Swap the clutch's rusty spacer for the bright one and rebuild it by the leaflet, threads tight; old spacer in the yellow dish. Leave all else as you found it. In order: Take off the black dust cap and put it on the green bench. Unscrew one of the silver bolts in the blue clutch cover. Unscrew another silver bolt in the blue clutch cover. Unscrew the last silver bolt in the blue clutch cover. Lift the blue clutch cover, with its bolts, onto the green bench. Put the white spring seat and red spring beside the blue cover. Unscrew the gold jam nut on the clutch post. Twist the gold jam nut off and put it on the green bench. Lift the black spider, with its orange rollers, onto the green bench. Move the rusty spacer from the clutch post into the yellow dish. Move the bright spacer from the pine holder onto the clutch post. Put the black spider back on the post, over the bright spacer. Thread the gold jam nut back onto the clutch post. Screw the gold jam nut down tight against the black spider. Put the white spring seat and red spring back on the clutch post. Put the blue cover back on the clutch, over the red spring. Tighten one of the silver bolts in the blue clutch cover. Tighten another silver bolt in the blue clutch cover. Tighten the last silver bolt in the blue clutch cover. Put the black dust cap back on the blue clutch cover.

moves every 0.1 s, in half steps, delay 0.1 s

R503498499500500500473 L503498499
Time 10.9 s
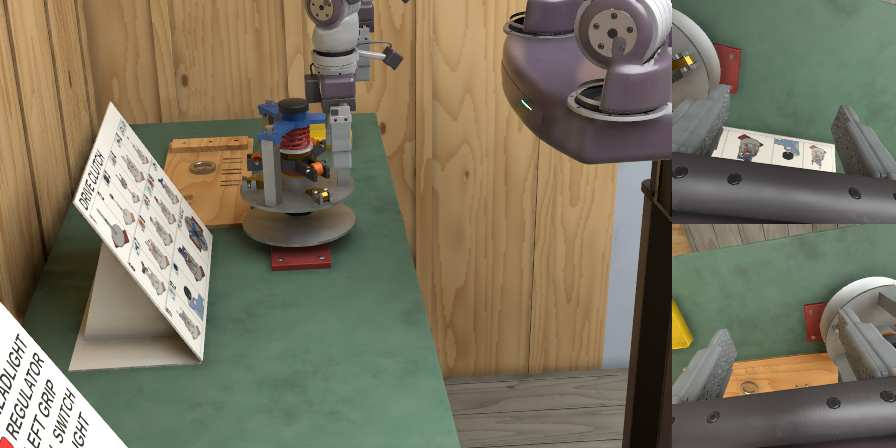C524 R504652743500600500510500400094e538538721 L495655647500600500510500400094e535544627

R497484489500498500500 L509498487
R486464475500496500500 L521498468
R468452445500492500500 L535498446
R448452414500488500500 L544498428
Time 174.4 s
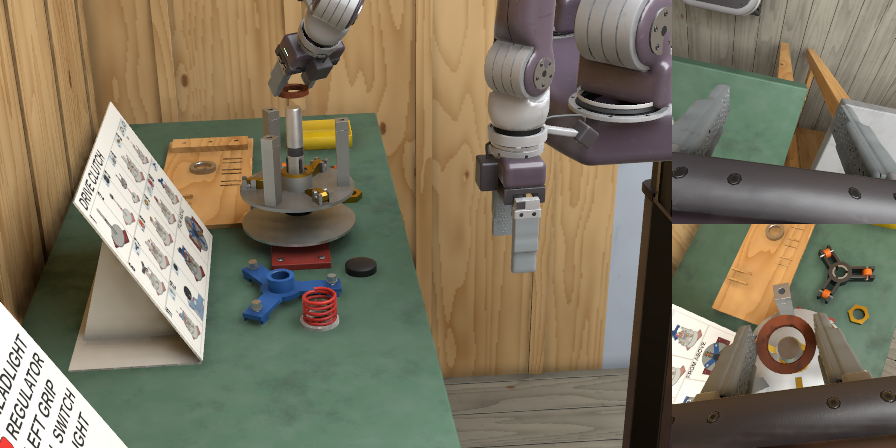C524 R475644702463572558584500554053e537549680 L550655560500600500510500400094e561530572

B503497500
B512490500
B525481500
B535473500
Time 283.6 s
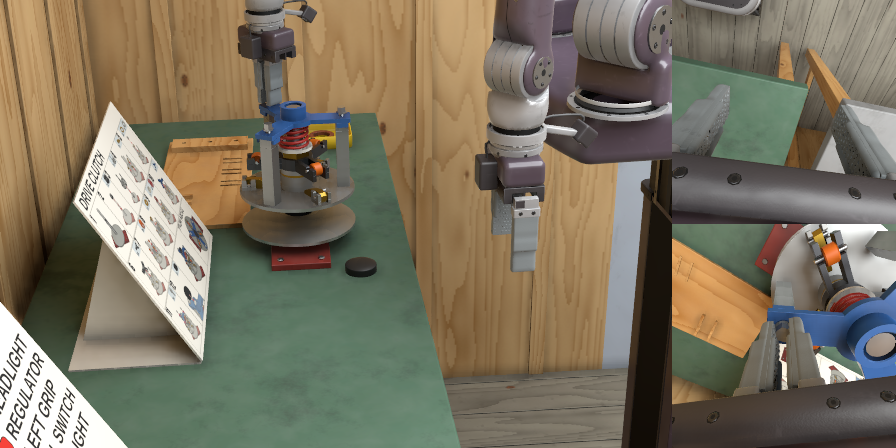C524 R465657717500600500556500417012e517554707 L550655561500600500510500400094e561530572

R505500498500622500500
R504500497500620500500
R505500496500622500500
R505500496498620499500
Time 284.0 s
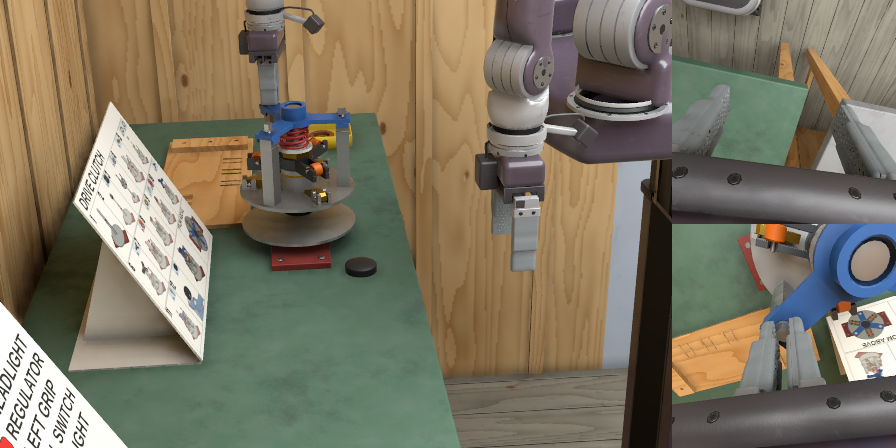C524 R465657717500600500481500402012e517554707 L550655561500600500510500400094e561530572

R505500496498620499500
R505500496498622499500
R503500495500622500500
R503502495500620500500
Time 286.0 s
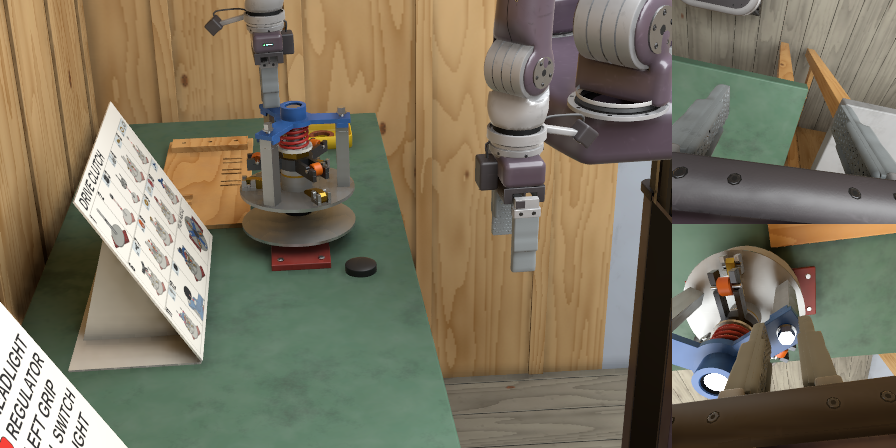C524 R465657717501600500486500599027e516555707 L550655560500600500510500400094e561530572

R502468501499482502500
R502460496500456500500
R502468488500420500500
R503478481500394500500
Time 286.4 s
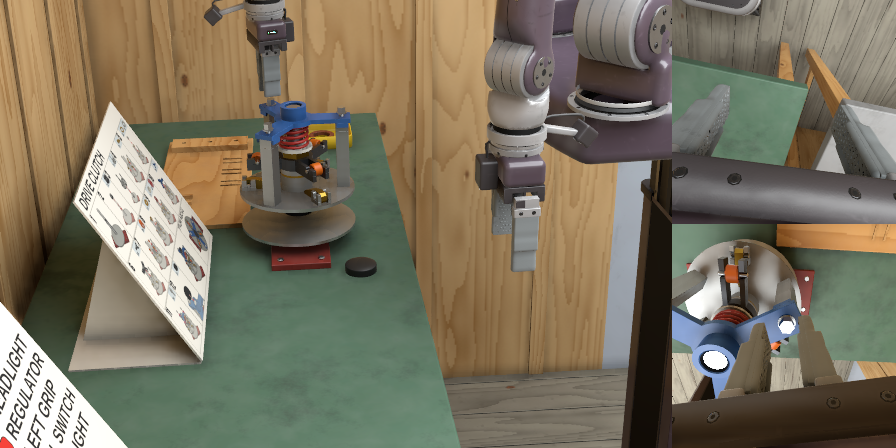C524 R465651716500600500463500593027e518551706 L550655561500600500510500400094e561530572

R503484477500386500500
R502488474498386499500
R502490474498386499500
R502490474497386501500
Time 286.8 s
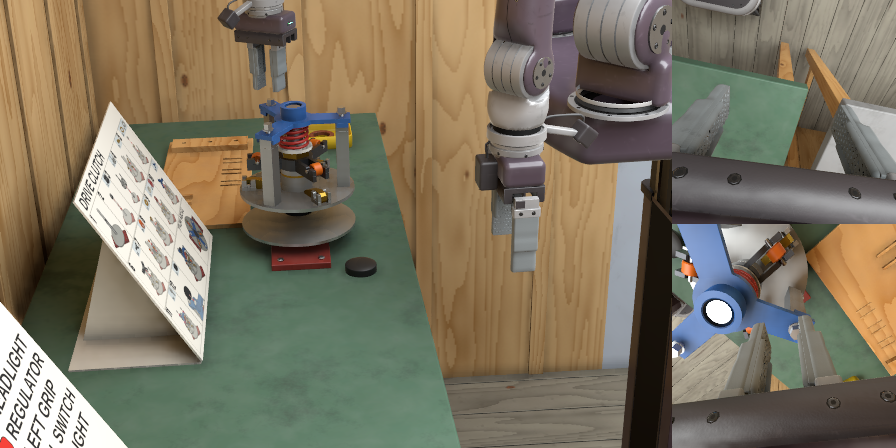C524 R465648710500600500403500525027e520549703 L550655560500600500510500400094e561530572

R502492474497386501500
R502494474500386500500
R503494472500386500500
R503494472498386499500
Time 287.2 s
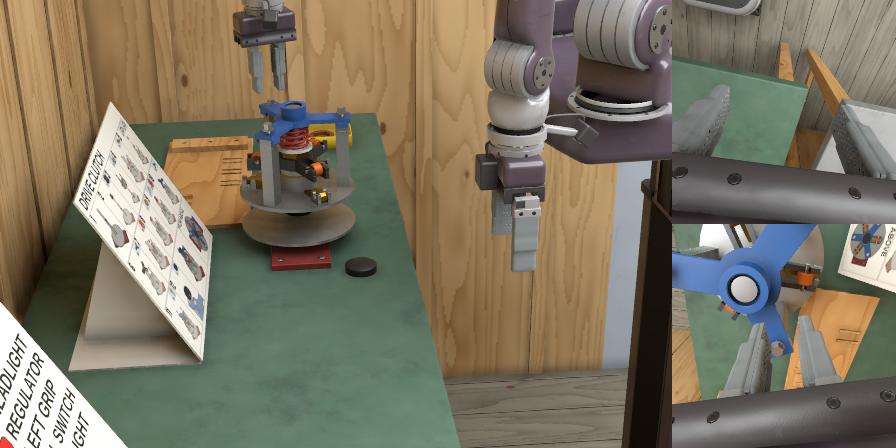C524 R465647705500600501412500453027e520548700 L550655561500600500510500400094e561530572

R503496472498386499500
R502496474499386502500
R502496474499386502500
R504498475498388499500
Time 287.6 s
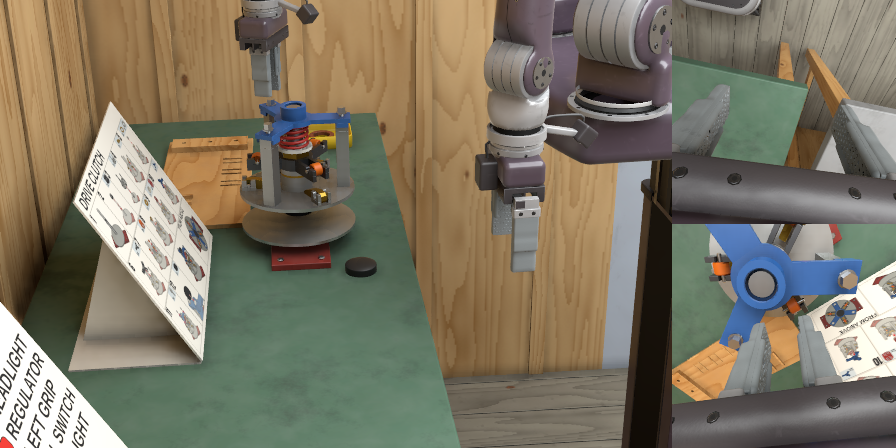C524 R465646699499600500477500403027e521547697 L550655560500600500510500400094e561530572

R505500473499386497500
R503500472500386500500
R502498474499386502500
R502500474497386501500
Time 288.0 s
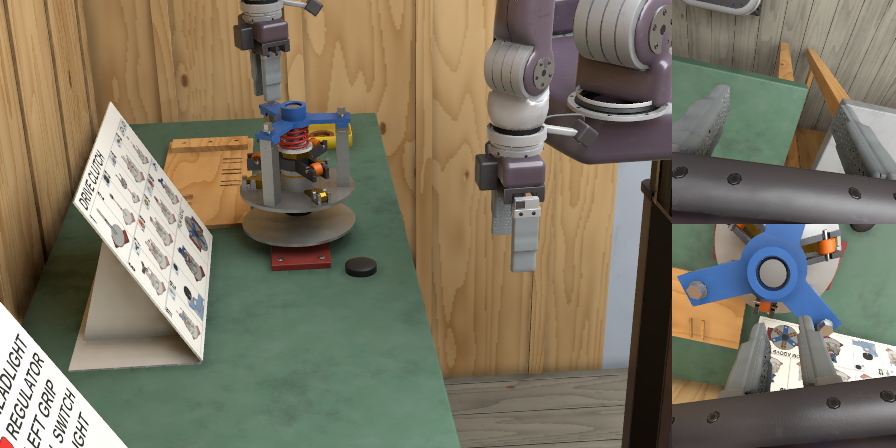C524 R466647693500600500557500418027e520547694 L550655560500600500510500400094e561530572

R503502472498386499500
R503504472500386500500
R502504474499386502500
R503506477499386502500
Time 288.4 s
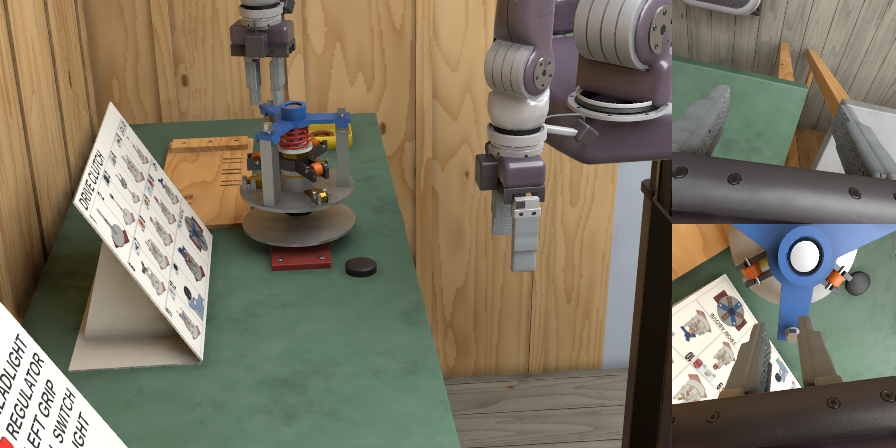C524 R466647687500600500599500489027e520547691 L550655560500600500510500400094e561530572

R503508477500386500500
R504510479500394500500
R502512488498412499500
R503512495498438499500
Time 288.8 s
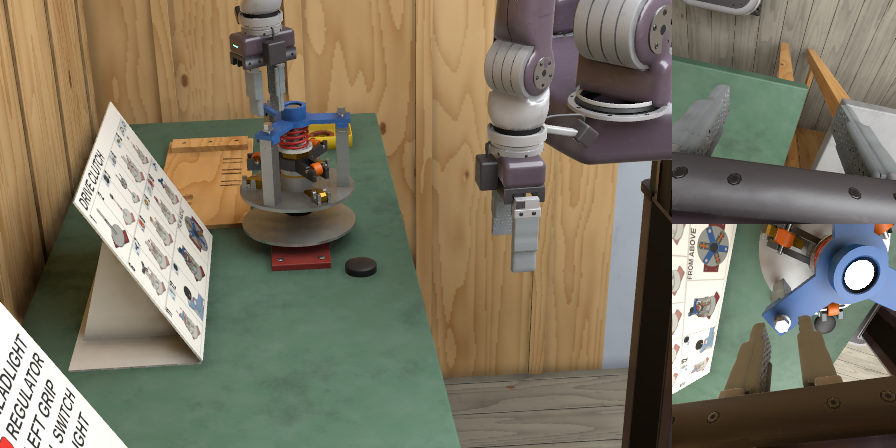C524 R466650683500600500577500563027e520548688 L550655560500600500510500400094e561530572

R501506498499472502500
R502500501499494502500
R502496501
hold
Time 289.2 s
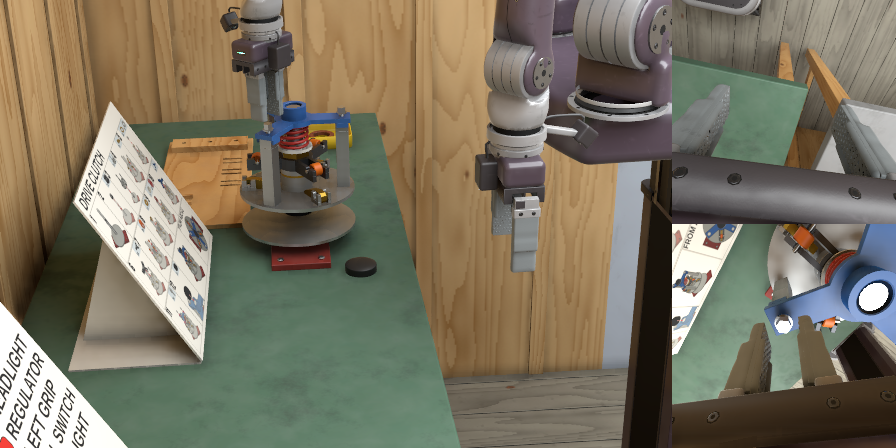C524 R466651682500600500563500578027e519549688 L550655560500600500510500400094e561530572

R502502501500488500496
R502508501500468500500
R503516499499460502500
R504520500499468502500
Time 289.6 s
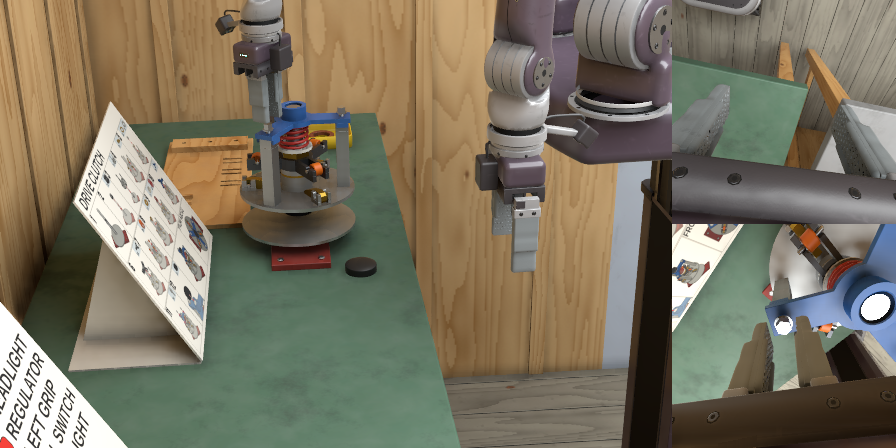C524 R466652682500600500551500586023e519550688 L550655560500600500510500400094e561530572

R504518502500482500500
hold
R502500501500500500477
hold
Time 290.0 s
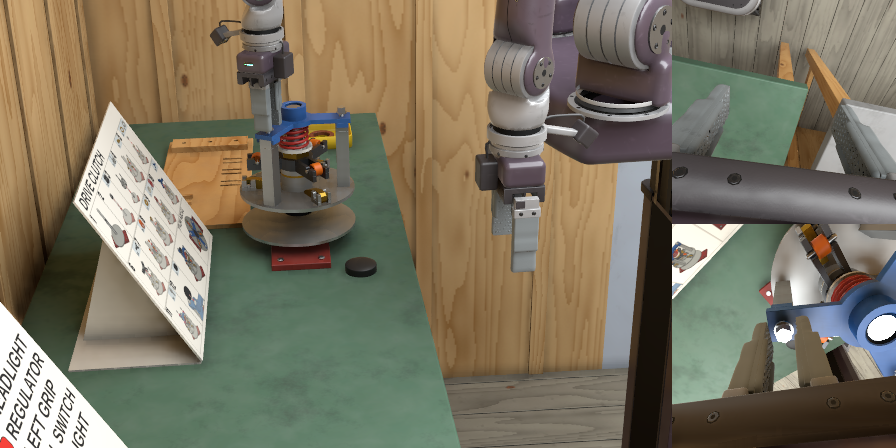C524 R466655682500600500541500591023e518552688 L550655560500600500510500400094e561530572

hold
hold
R504498502500524500500
R504498502500570500500
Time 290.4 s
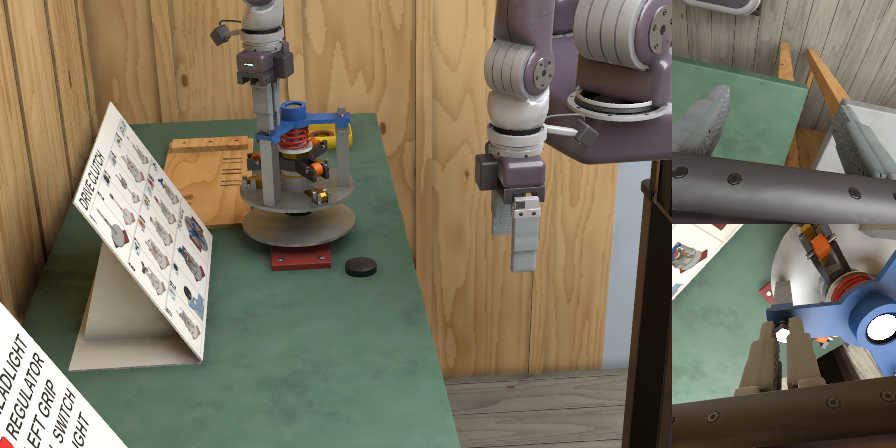C524 R466655682500600500543500590012e518552688 L550655560500600500510500400094e561530572

R504498502500602500500
R504498502500612500500
R504498502500614500500
R504500502501614498500
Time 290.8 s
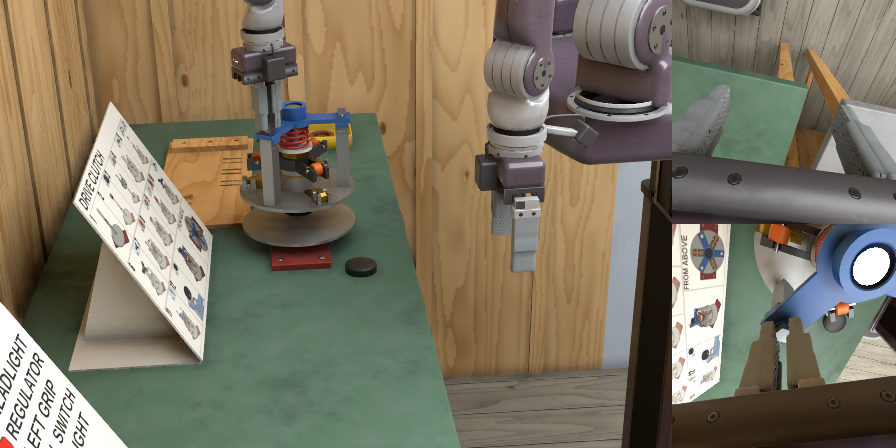C524 R466655682500600499592501539012e518551688 L550655560500600500510500400094e561530572

R504500502501614498500
R504500502501612498500
R504500502501612498500
R504500502501614498500
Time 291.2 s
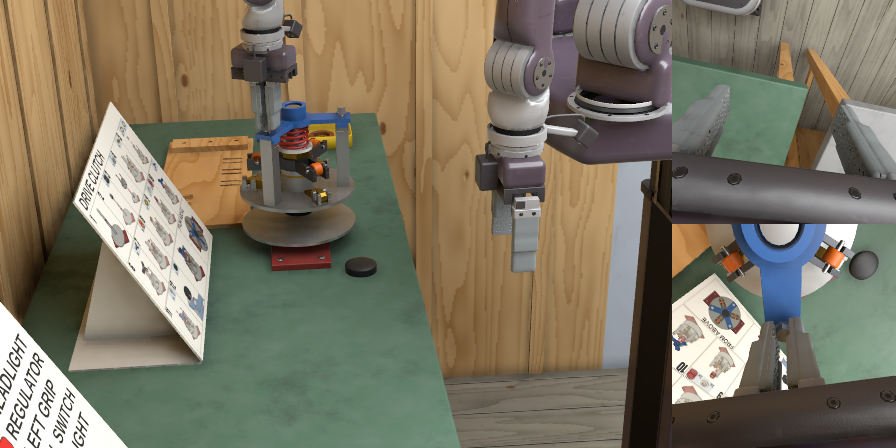C524 R466655682500600499590500457012e518552688 L550655560500600500510500400094e561530572

R504500502501614498500
R504500502501614498500
R504500500501614498500
R504500500500614500500
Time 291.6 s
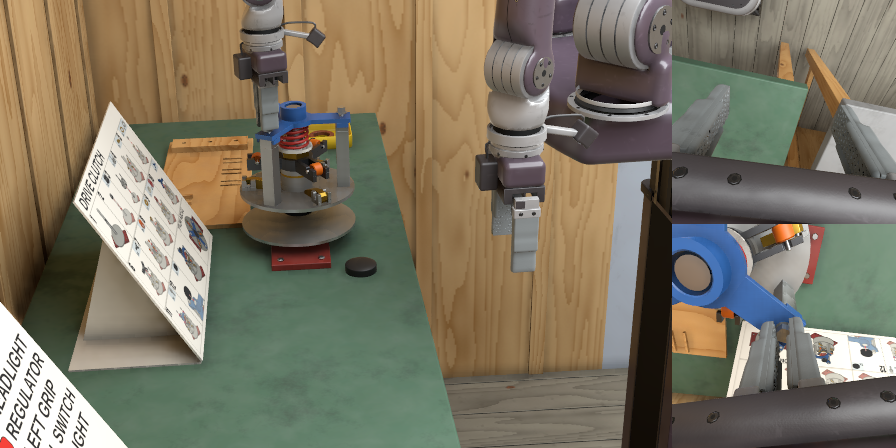C524 R466655682500600500517500402012e518552688 L550655560500600500510500400094e561530572

R504500500500614500500
R504500502500614500500
R504500502500614500500
R504500502501614498500
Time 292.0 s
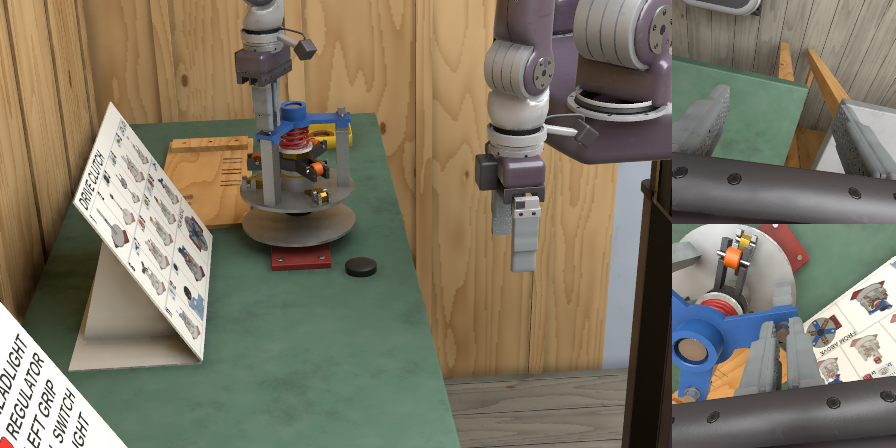C524 R466655682499600500438499422012e518552688 L550655560500600500510500400094e561530572

R504500500501614498500
R503500499500614500500
R503500499500614500500
R502500501500612500500
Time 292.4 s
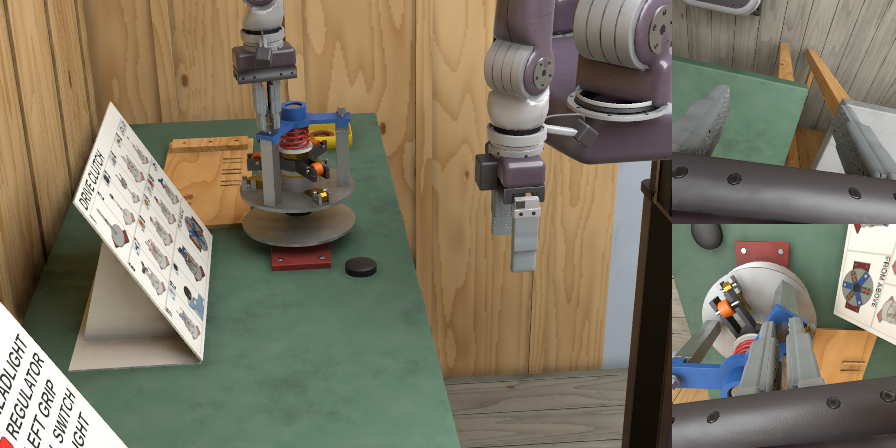C524 R466656682500600500401500484012e518552688 L550655561500600500510500400094e561530572

R502500501500614500500
R502500501500614500500
R502500501500614500500
R502500501501612498500
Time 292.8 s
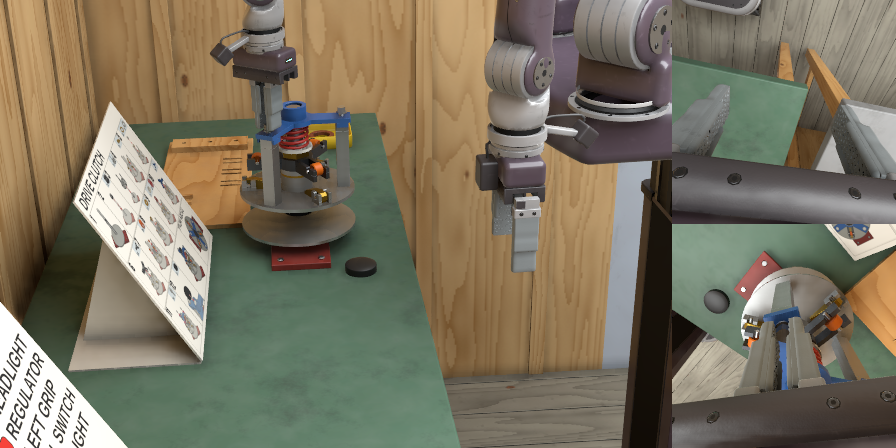C524 R466656682500600499429500571012e518552688 L550655560500600500510500400094e561530572

R502500501501588498500
R502498501500544500500
hold
hold
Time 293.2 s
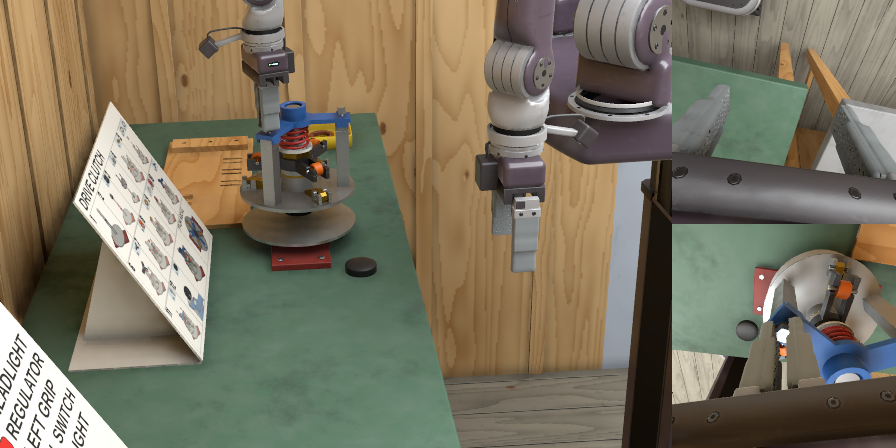C524 R466656682500600499463501593012e518552688 L550655560500600500510500400094e561530572

R502498501500498500511
hold
hold
hold
R502498501500492500500
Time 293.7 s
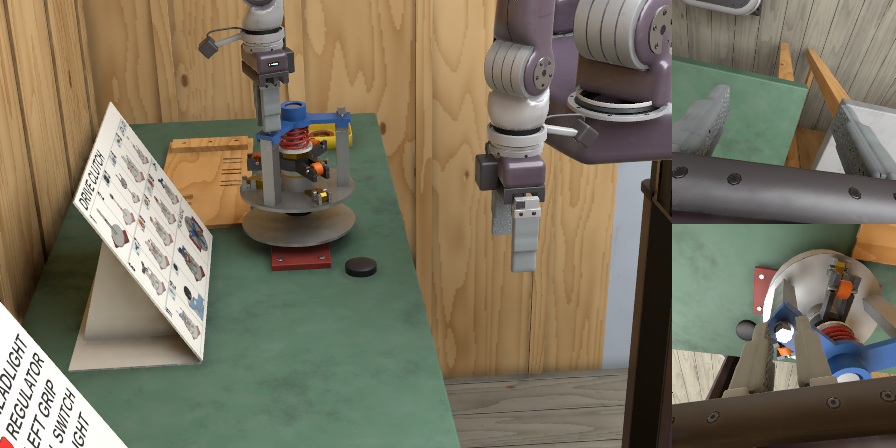C524 R466656682500600499463501593023e518552688 L550655560500600500510500400094e561530572

R502500501500452500500
R502500501499408502500
R502498501499388502500
R502498501499384502500
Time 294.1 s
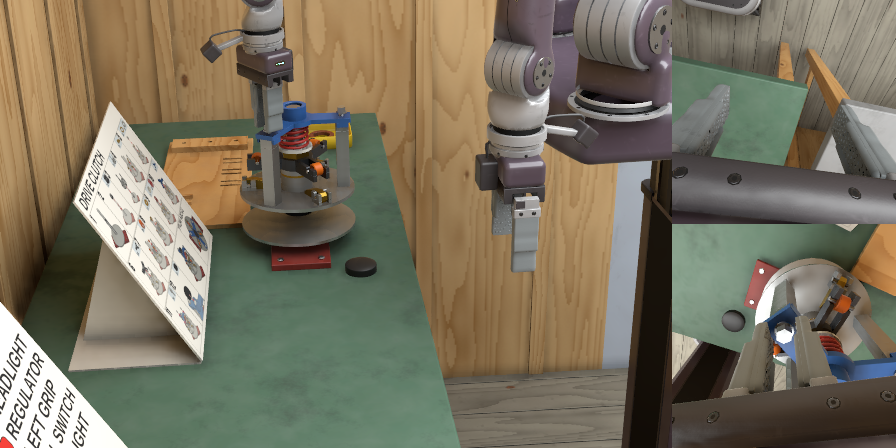C524 R466656682500600500426500567023e518552688 L550655560500600500510500400094e561530572

R502498501500382500500
R502498501500382500500
R502498501498382499500
R504498502498382499500
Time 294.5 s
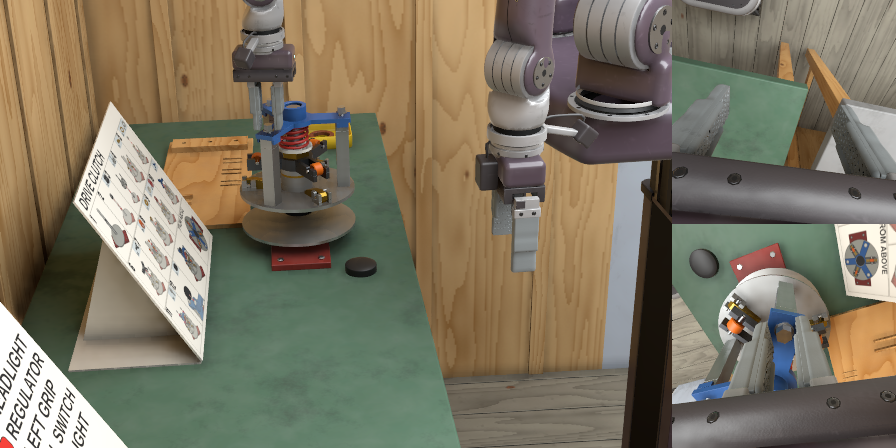C524 R466656682500600500401500486023e518552688 L550655560500600500510500400094e561530572

R502498501499382502500
R502498501499384502500
R502500501500384500500
R502500501500382500500
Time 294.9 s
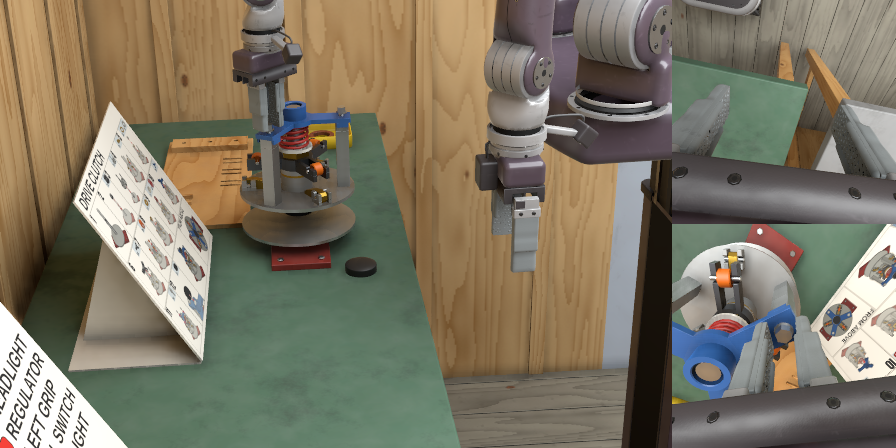C524 R466656682499600500438499422023e518552688 L550655560500600500510500400094e561530572

R502498501500382500500
R504498502500382500500
R504498502500384500500
R502498501500382500500
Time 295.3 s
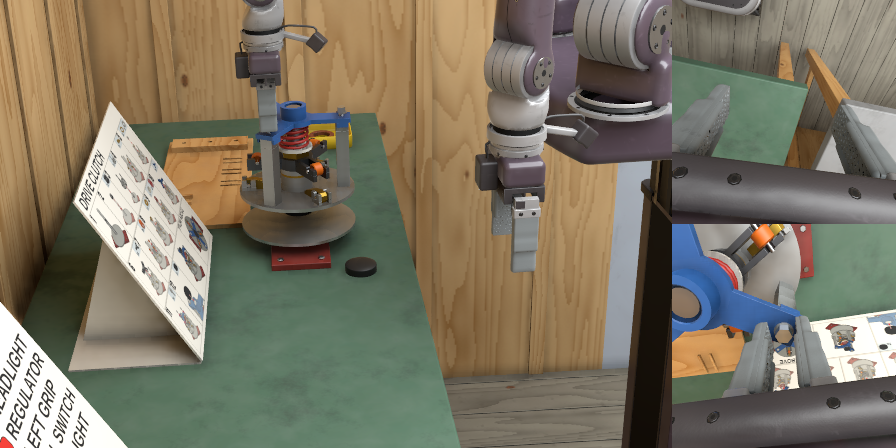C524 R466656682500600500520500402023e518552688 L550655560500600500510500400094e561530572

R502498501498382499500
R502500501498382499500
R501498503499382502500
R502498501499384502500
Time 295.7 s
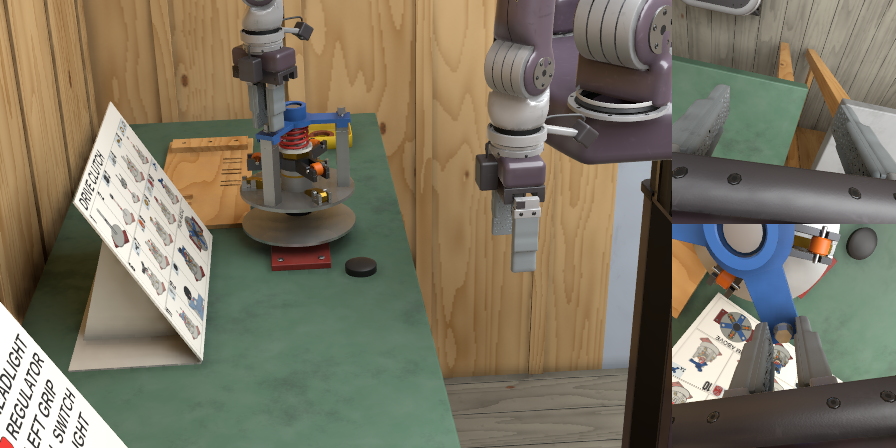C524 R466656682500600499588499453023e517552688 L550655560500600500510500400094e561530572

R504498502500382500500
R502498501500382500500
R502498501499384502500
R502498501499390502500
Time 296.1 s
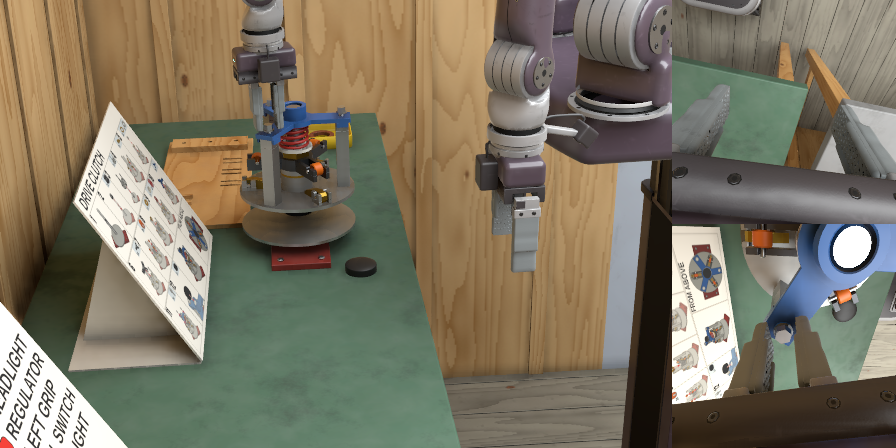C524 R466656682500600500593500537023e517552688 L550655560500600500510500400094e561530572

R502498501500430500500
R502498501500474500477
hold
hold
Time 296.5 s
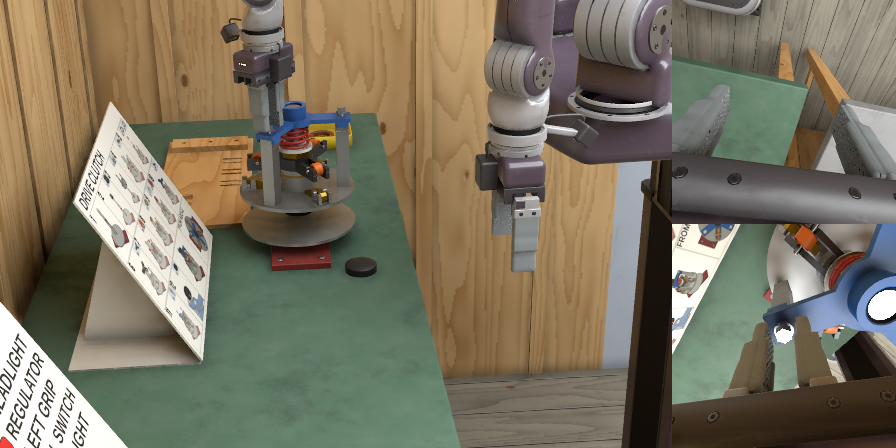C524 R466656682500600500561500579021e518552687 L550655560500600500510500400094e561530572

hold
R502500501500510500500
R502500501500550500500
R502500501500592500500
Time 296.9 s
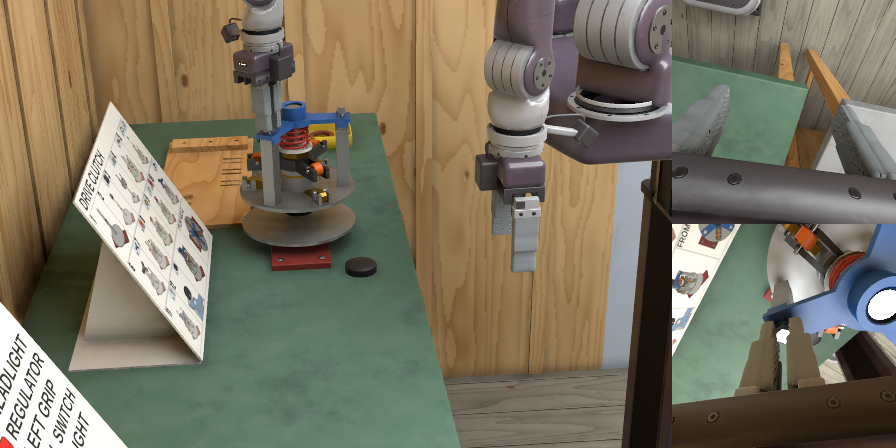C524 R466656682500600500563500577012e518552687 L550655560500600500510500400094e561530572

R502500501500614500500
R502500501500618500500
R502500501500618500500
R502500501500616500500
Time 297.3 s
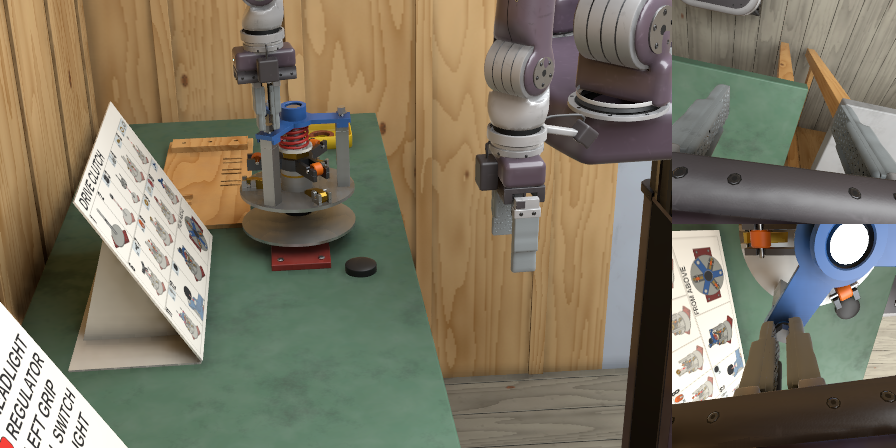C524 R466656682500600500600500501012e518552688 L550655560500600500510500400094e561530572

R504500502501616498500
R504500502501618498500
R504500502501618498500
R504500502500618500500
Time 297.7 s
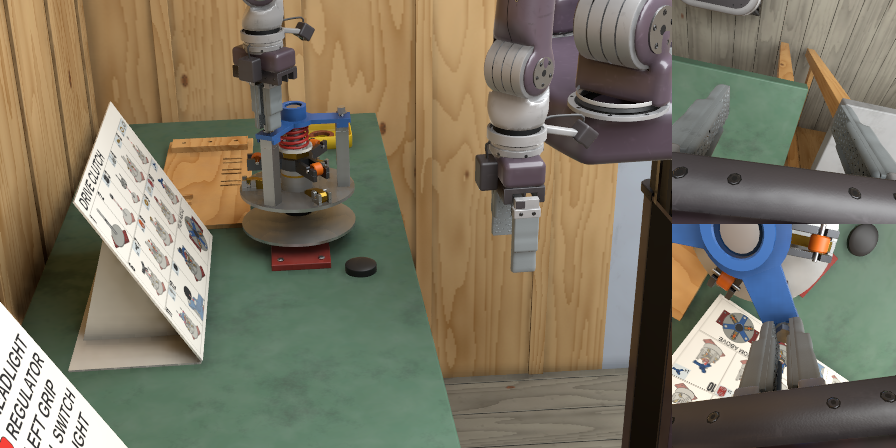C524 R466656682500600500573500432012e518552688 L550655560500600500510500400094e561530572

R504500502500618500500
R502500501501618498500
R502500501501618498500
R502500501500618500500
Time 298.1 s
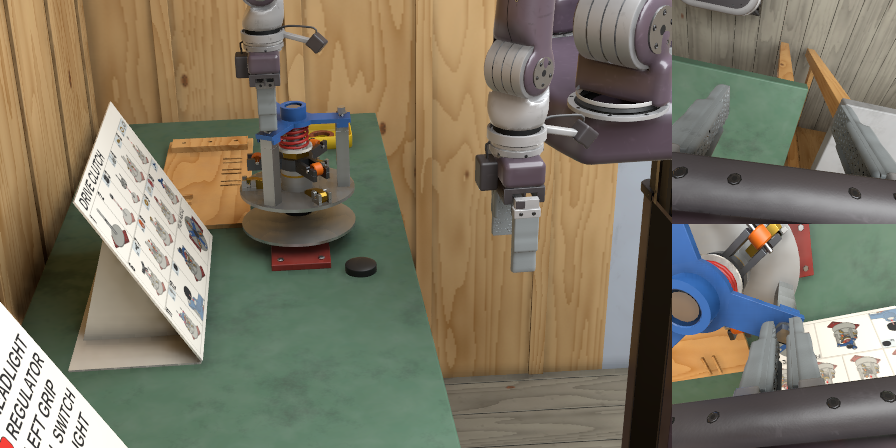C524 R466656682500600500495500400012e518552688 L550655560500600500510500400094e561530572

R502500501500618500500
R502500501500618500500
R502500501500618500500
R502500501500616500500
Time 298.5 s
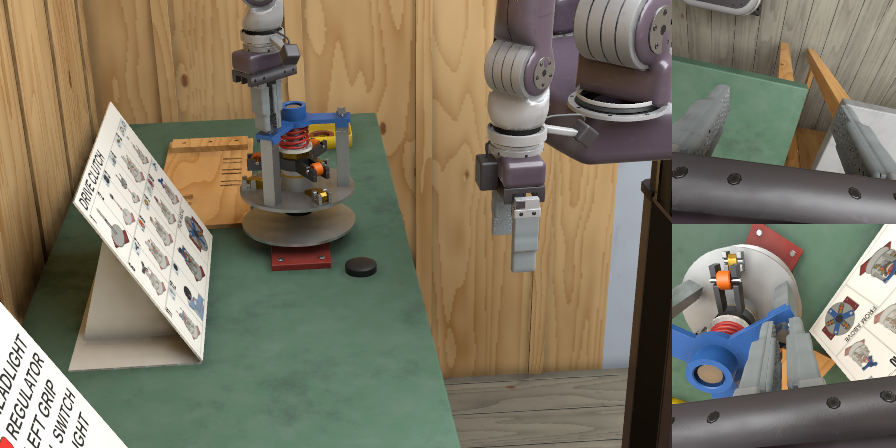C524 R466656682500600500414500449012e517552688 L550655560500600500510500400094e561530572

R502500501501618498500
R502500501501618498500
R502500501502618501500
R502500501502616501500
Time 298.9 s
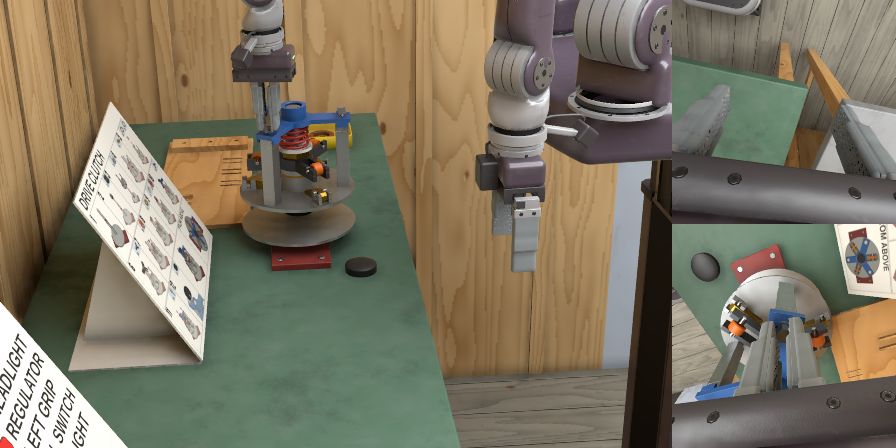C524 R466656682500600499406500534012e517552688 L550655560500600500510500400094e561530572

R502500501500616500500
R502500501500610500500
R502500501500568500500
R502500501500526500500
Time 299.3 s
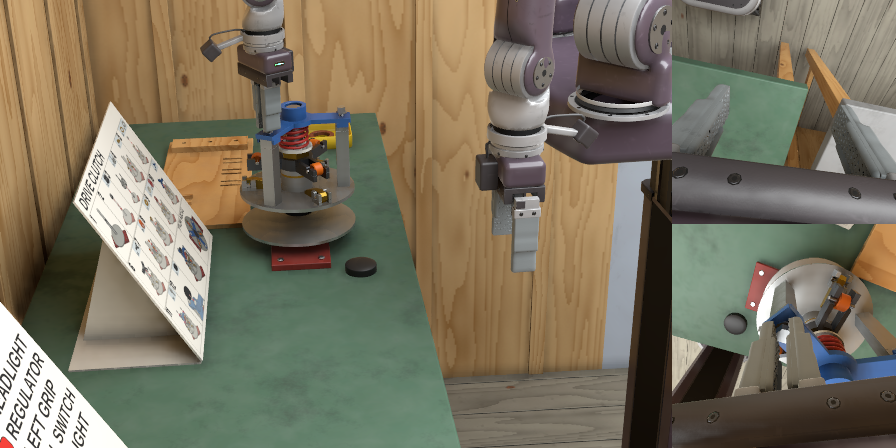C524 R466656682500600500453500588012e517552688 L550655560500600500510500400094e561530572

hold
hold
R502500501500498500511
hold
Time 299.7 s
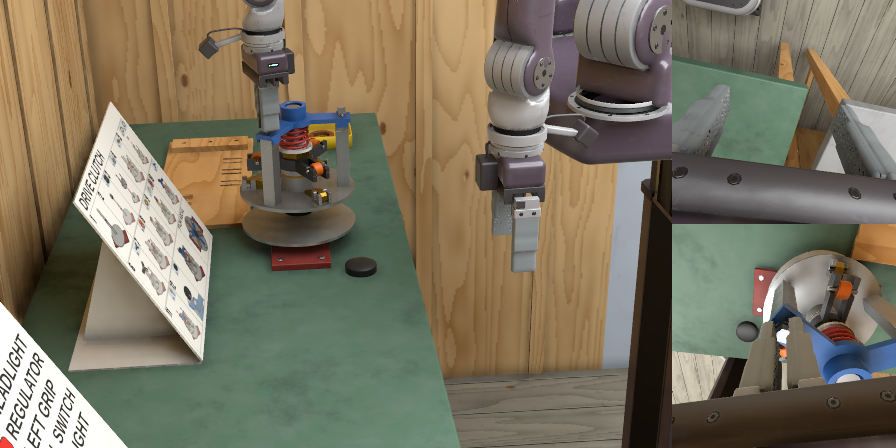C524 R466656682500600500463500593012e517552688 L550655560500600500510500400094e561530572

R502498501
R502496501500500500500
R502498501500492500500
R502498501500452500500
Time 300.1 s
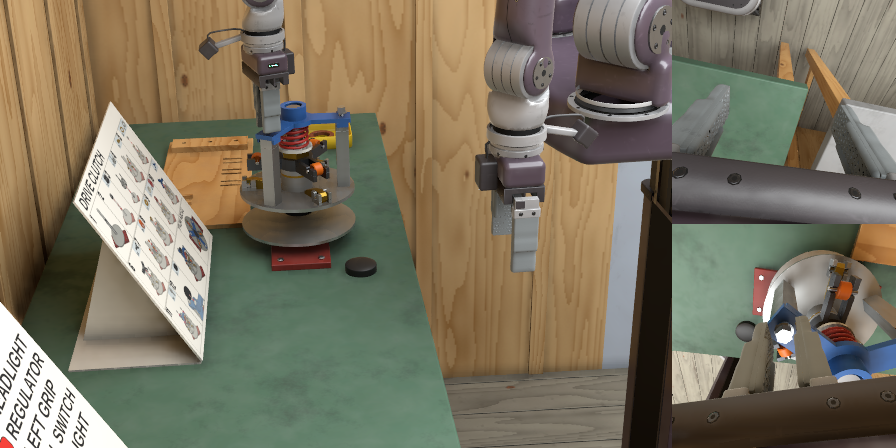C524 R466656682500600500463500593023e517552688 L550655560500600500510500400094e561530572

R502498501500408500500
R502498501499386502500
R502498501499382502500
R504498502500382500500
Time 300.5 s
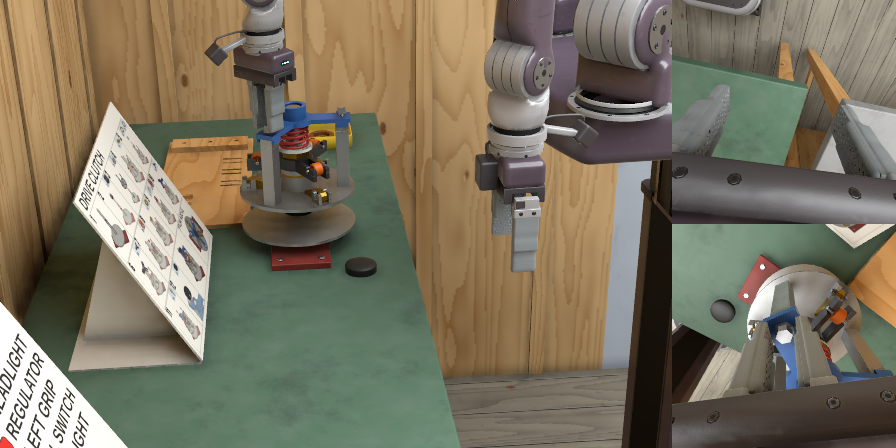C524 R466656682500600500419500559023e518552687 L550655560500600500510500400094e561530572

R502498501498382499500
R502500501498382499500
R501500503500382500500
R502498501500382500500
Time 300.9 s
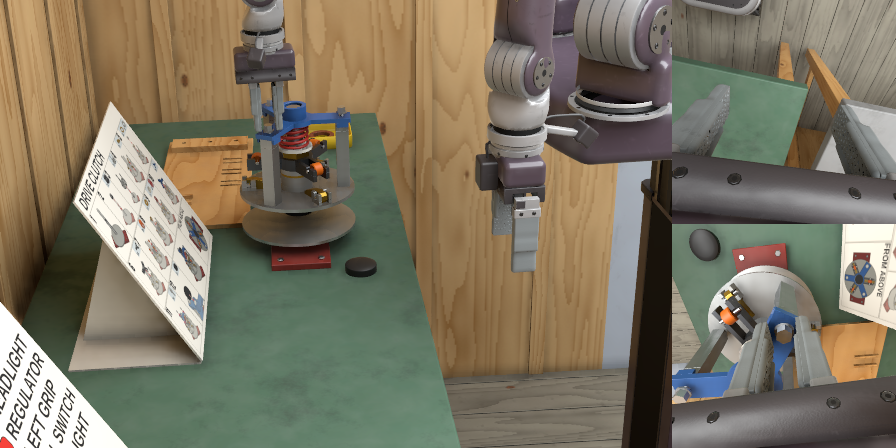C524 R466656682500600500403500476023e517552688 L550655560500600500510500400094e561530572

R502498501500384500500
R504498502497382501500
R504498502498382499500
R502498501500382500500
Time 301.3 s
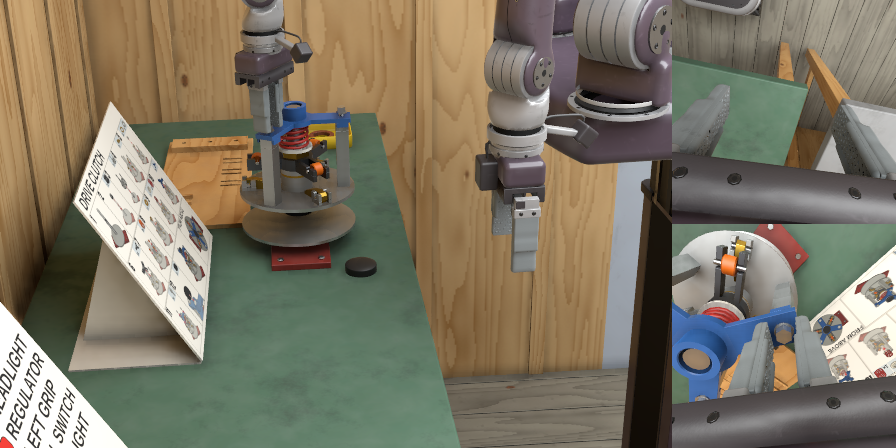C524 R466656682500600500456500410023e517552688 L550655560500600500510500400094e561530572

R502498501500382500500
R502498501499384502500
R502498501499384502500
R502500501500382500500
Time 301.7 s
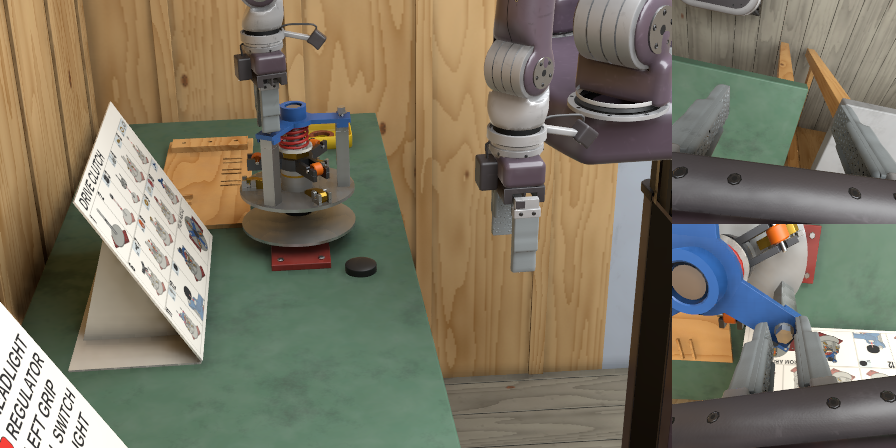C524 R466656682500600500550500414023e518552688 L550655560500600500510500400094e561530572

R502500501500382500500
R502498501500382500500
R502498501500382500500
R502498501499384502500
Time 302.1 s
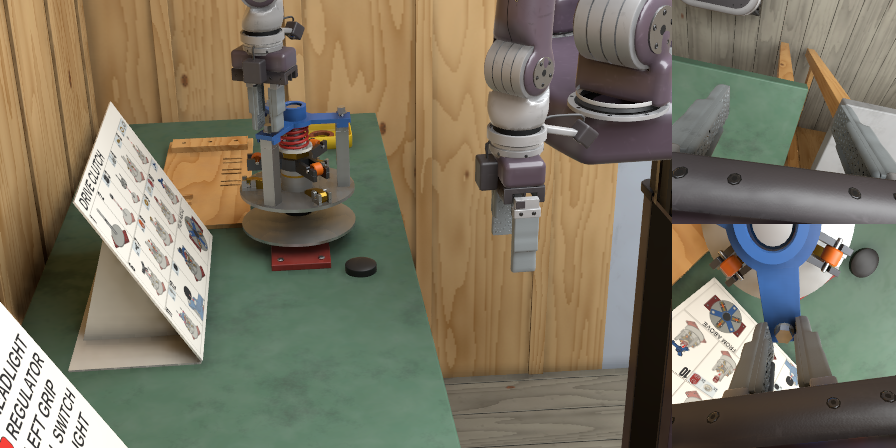C524 R466656682500600500596500473023e517552688 L550655560500600500510500400094e561530572

R504498502497384501500
R504498502500382500500
R502498501500390500500
R502498501500430500500
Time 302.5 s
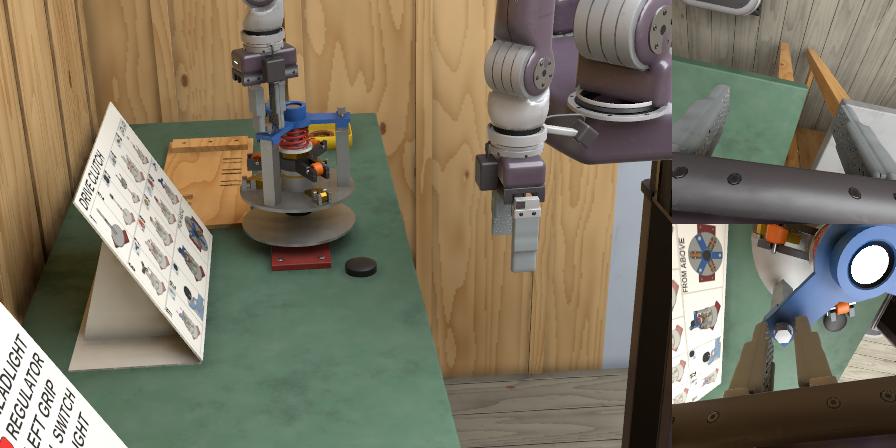C524 R466656682500600500583500556023e517552688 L550655560500600500510500400094e561530572

R502498501499474502477
hold
hold
hold
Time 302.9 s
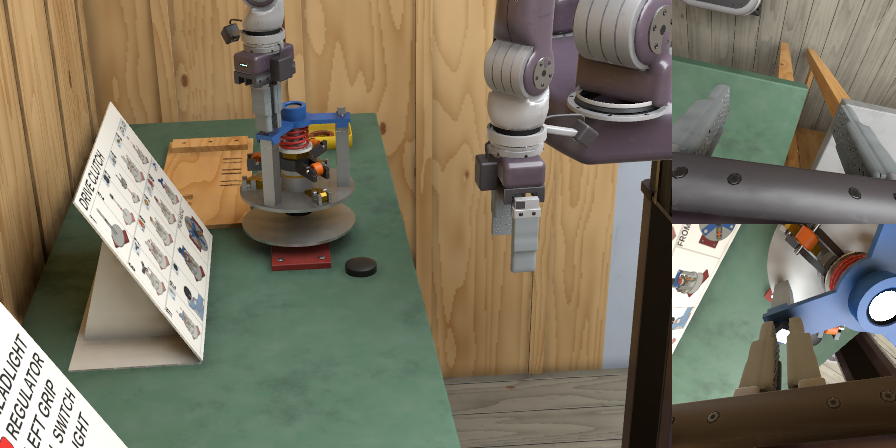C524 R466656682500600500561500579012e518552688 L550655560500600500510500400094e561530572

R502498501500508500500
R502498501500550500500
R502498501500594500500
R502500501501614498500
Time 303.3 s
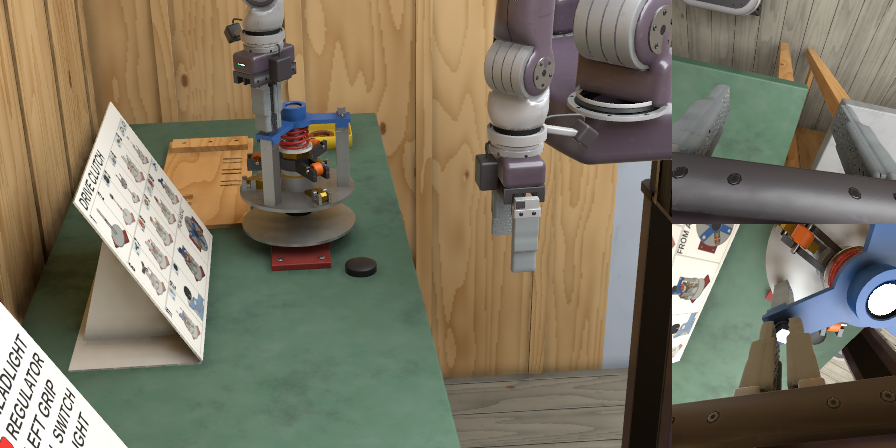C524 R466656682500600500573500569012e518552688 L550655560500600500510500400094e561530572

R502500501501616498500
R502498501500616500500
R504498502500618500500
R504500502501618498500
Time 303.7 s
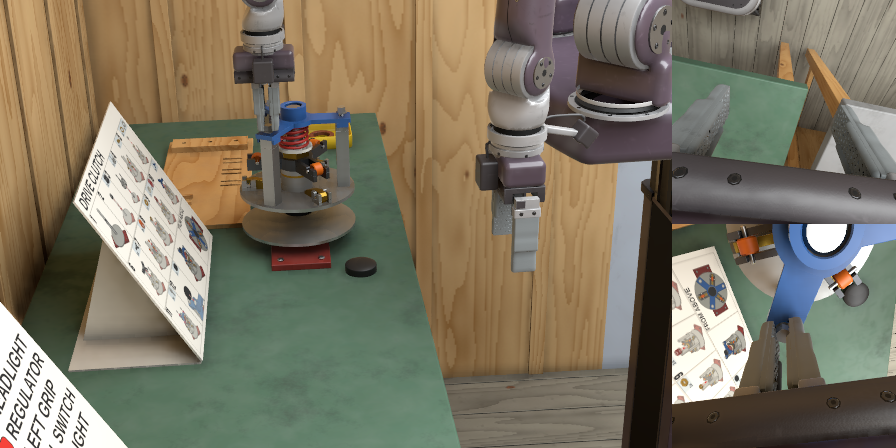C524 R466656682500600500598500480012e518552688 L550655560500600500510500400094e561530572

R504500502501618498500
R504500502501618498500
R504500502500618500500
R504500502500616500500
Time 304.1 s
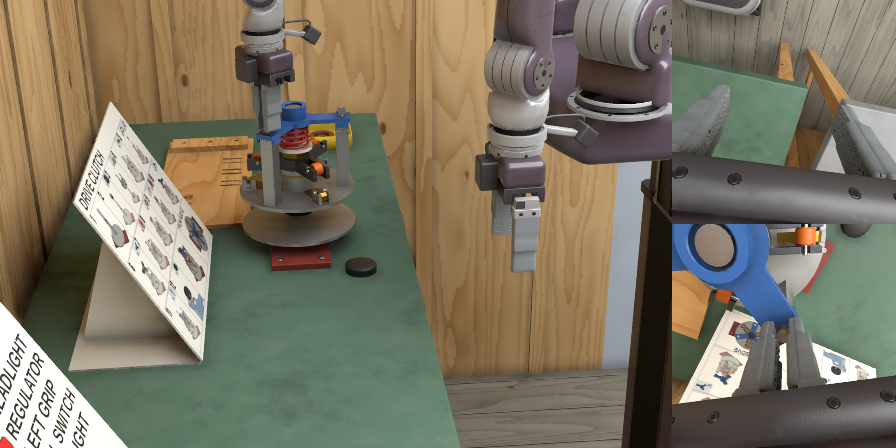C524 R466656682500600500547500412012e518552688 L550655560500600500510500400094e561530572

R504500502501618498500
R504500502501618498500
R504500502500618500500
R504500502500618500500
